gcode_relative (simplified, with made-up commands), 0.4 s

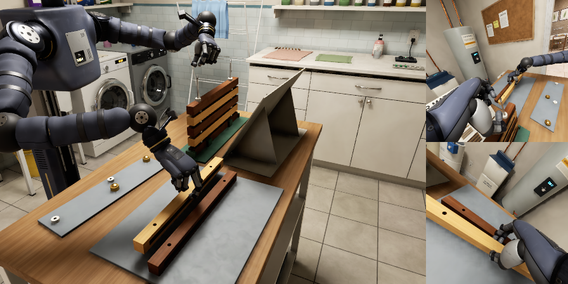R 598 -399 67, 0 1 -100, 95 -31 0, 22, tips 15 32 123, 24 69 125, 6 69 124, -10 41 59, -20 38 54. L 556 -25 304, -25 -46 -85, -56 79 -26, 19, tips 17 -23 106, 17 -70 108, 6 -44 74, -10 -40 66, -21 -39 60. Base. Camera 785 -1032 550, -15 88 -46, 99 17 -1

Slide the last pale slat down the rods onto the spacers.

T1 G91 G1 X8.0 Y15.0 Z69.3 A-0.1 B-0.1 C16.5 S6.8
T1 M100 (little) -1.4 -0.5 -0.3
T2 G91 G1 X0.0 Y0.0 Z0.0 A0.0 B0.0 C0.0 S19.0
